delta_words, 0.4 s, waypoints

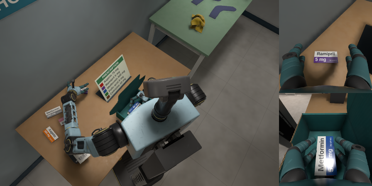R 105 1238 548, -51 57 -64, -79 0 62, 47, tips 19 -32 131, 19 32 131, -19 32 132, -19 -32 131. L -306 1202 682, 2 61 79, 100 -1 -2, 112, tips 19 66 131, 19 -66 131, -19 -66 131, -19 66 131. Base. Camera 2105, 10 88 47, 99 -11 0

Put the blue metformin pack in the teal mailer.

R right 0 close 1t500500499i500500499m500492498r500508499 L down 10 away 3 tipaway 0i500501500m500500500r500501500 B500500500
